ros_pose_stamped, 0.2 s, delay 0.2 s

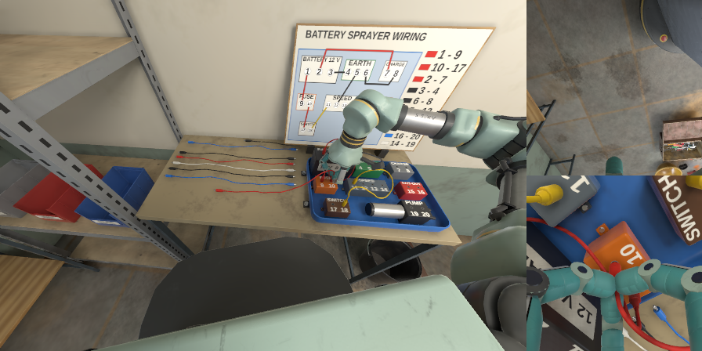R 426 -309 75, 0 0 -100, -17 99 0, 2, tips 0 -7 131, 8 4 132, -9 3 132. L 219 384 326, 0 0 -100, 0 -100 0, 142, tips 0 82 147, 71 -41 147, -71 -41 147. Base. Head -10 50. Camera 99 -12 529, 63 -11 -77, -17 -99 0
right_pose: {position: {x: 0.4260, y: -0.3086, z: 0.0753}, orientation: {x: -0.086, y: 0.996, z: 0.001, w: 0.002}}
right_gripper: {position: 0.0015}
right_thumb: {thumb_x: 0.0000, thumb_y: -0.0071, thumb_z: 0.1313}
right_index: {index_x: 0.0085, index_y: 0.0041, index_z: 0.1320}
right_middle: {middle_x: -0.0091, middle_y: 0.0034, middle_z: 0.1322}
left_pose: {position: {x: 0.2195, y: 0.3839, z: 0.3256}, orientation: {x: 1.000, y: 0.000, z: -0.001, w: 0.000}}
left_gripper: {position: 0.1421}
left_thumb: {thumb_x: 0.0000, thumb_y: 0.0820, thumb_z: 0.1466}
left_index: {index_x: 0.0711, index_y: -0.0410, index_z: 0.1465}
left_middle: {middle_x: -0.0711, middle_y: -0.0410, middle_z: 0.1465}
base: {forward: 0.0000, left: 0.0000, turn_left: 0.000}
head: {pan: -0.173, tilt: 0.874}

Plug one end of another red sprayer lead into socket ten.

right_pose: {position: {x: 0.4254, y: -0.3104, z: 0.0665}, orientation: {x: -0.086, y: 0.996, z: -0.001, w: 0.001}}
right_gripper: {position: 0.0010}
right_thumb: {thumb_x: 0.0000, thumb_y: 0.0039, thumb_z: 0.1233}
right_index: {index_x: -0.0095, index_y: -0.0059, index_z: 0.1170}
right_middle: {middle_x: 0.0099, middle_y: -0.0056, middle_z: 0.1172}
left_pose: {position: {x: 0.2197, y: 0.3839, z: 0.3256}, orientation: {x: 1.000, y: 0.000, z: -0.001, w: 0.000}}
base: {forward: 0.0001, left: -0.0001, turn_left: 0.000}
